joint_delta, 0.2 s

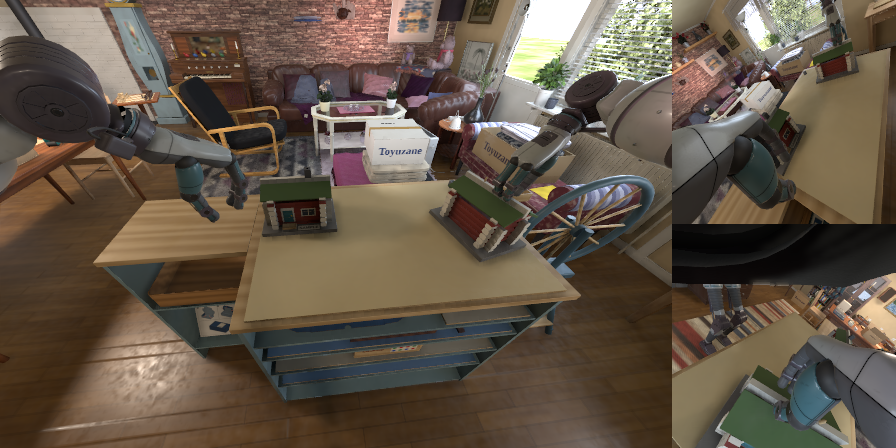R joints 124 66 -100 68 130 -96 -101, 690 -551 1054, 2 0 -100, -24 97 0, 22, tips 21 37 153, 29 80 155, 6 79 154. L joints 114 66 -73 127 84 -68 23, 601 176 1132, 0 0 -100, -76 65 0, 31, tips 21 -32 153, 30 -83 155, 6 -83 155. Torso joints 453. Base. Head -6 42. Camera 213 -9 1416, 74 -8 -67, -11 -99 0

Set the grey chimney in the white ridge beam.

R507499507498498489508499t500500500i501500500m500499500 L500500500500500500500501t500501500i500500500m500500500 B500500500
